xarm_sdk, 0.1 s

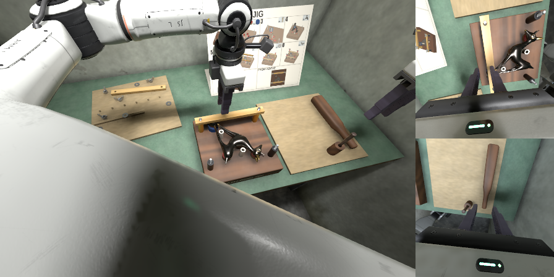R 630 -298 163, 0 0 -100, 61 -79 0, 44. L 484 137 136, 0 0 -100, -80 -61 0, 31. Base. Head 25 59. Camera 131 28 541, 46 22 -86, 42 -91 0
right.set_servo_cartesian([629.5, -298.1, 162.8, 179.9, 0.2, 37.8])
right.set_gripper_position(292)
left.set_servo_cartesian([483.9, 136.9, 136.1, -179.9, -0.3, -52.7])
left.set_gripper_position(206)
base.move(0.0, 0.0, 0.0)
head.move(25.0, 59.2)

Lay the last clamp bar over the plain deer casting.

right.set_servo_cartesian([629.5, -298.0, 162.7, 179.9, 0.3, 37.8])
left.set_servo_cartesian([488.0, 191.9, 133.8, -179.9, -0.2, -53.0])
left.set_gripper_position(237)
base.move(0.0, 0.1, 0.0)
